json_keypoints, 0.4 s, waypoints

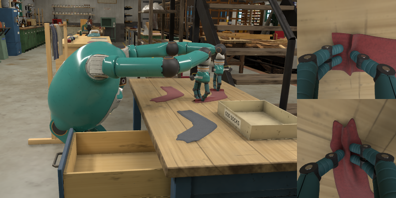R 588 -32 838, 0 1 -100, -64 77 0, 8, tips 0 -12 146, 12 13 147, -12 13 147. L 699 239 838, 1 -1 -100, 11 -99 1, 12, tips 0 15 146, 12 -14 146, -12 -15 146. Base. Camera 484 -1645 1240, -11 96 -25, 99 12 2
{"right": {"points": [587.5, -32.5, 958.4, 597.0, -42.5, 838.3, 578.9, -20.7, 838.4], "thumb": [0.0, -12.3, 145.6], "index": [11.5, 13.0, 146.5], "middle": [-11.5, 13.3, 146.8]}, "left": {"points": [698.0, 239.5, 958.2, 700.8, 222.7, 838.3, 697.1, 254.9, 838.1], "thumb": [0.0, 15.1, 145.6], "index": [11.5, -13.6, 146.5], "middle": [-11.5, -15.2, 146.2]}, "base": [0.0, 0.0, 0.000]}

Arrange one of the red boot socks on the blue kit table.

{"right": {"points": [588.1, -32.5, 956.3, 594.5, -39.4, 836.3, 581.9, -23.9, 836.4], "thumb": [0.0, -4.6, 145.7], "index": [11.5, 5.4, 146.7], "middle": [-11.5, 4.9, 147.0]}, "left": {"points": [698.4, 239.7, 955.2, 700.0, 229.5, 835.2, 697.8, 249.3, 835.1], "thumb": [0.0, 7.7, 145.7], "index": [11.5, -6.1, 146.6], "middle": [-11.5, -9.3, 146.3]}, "base": [-0.4, -0.1, 0.000]}
